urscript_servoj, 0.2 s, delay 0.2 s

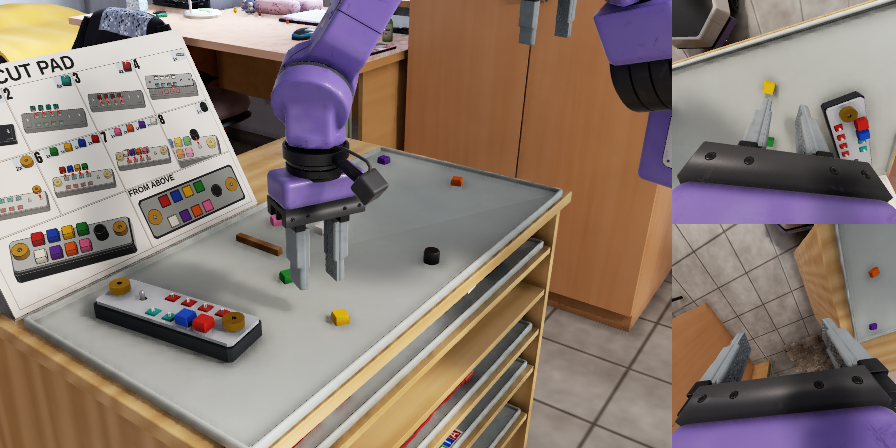R joints 105 42 91 98 60 123 -166, 500 -160 228, 0 0 -100, 0 100 0, 94. L joints 163 22 -46 123 5 -34 -49, 298 515 76, 0 1 -100, 20 98 1, 33. Torso joints 680. Base. Camera -256 939 469, 70 -57 -43, -63 -77 -1
servoj([1.8338, 0.7372, 1.5849, 1.7086, 1.0464, 2.1518, -2.8974]) # right
rq_move(0) # right
servoj([2.8442, 0.3756, -0.8038, 2.1441, 0.0846, -0.6020, -0.8578]) # left
rq_move(165) # left
set_torso([0.680])
set_base([0.000, 0.000, 0.0000])

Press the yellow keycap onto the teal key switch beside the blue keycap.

servoj([1.8333, 0.7400, 1.5860, 1.7117, 1.0464, 2.1507, -2.8964]) # right
servoj([2.8229, 0.4071, -0.7740, 2.2166, -0.0031, -0.4869, -0.9569]) # left
set_base([0.000, 0.000, -0.0003])
